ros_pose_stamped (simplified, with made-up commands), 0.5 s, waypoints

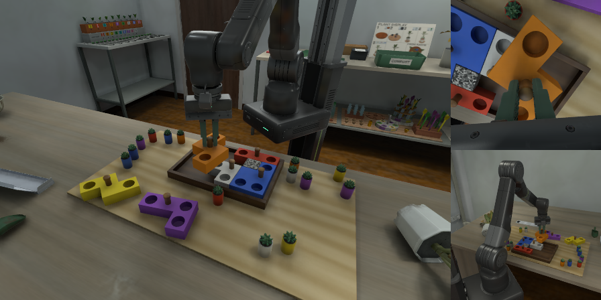R 500 229 144, -1 1 -100, 93 -38 -1, 16. Base. Camera 715 707 454, -40 -74 -54, -88 48 0
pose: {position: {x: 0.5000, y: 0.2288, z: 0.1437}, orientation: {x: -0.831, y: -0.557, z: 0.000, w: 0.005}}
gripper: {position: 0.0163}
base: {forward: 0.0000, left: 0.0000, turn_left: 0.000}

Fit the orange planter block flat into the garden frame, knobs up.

pose: {position: {x: 0.4746, y: 0.1338, z: 0.1144}, orientation: {x: -0.769, y: -0.639, z: 0.001, w: 0.003}}
gripper: {position: 0.0001}
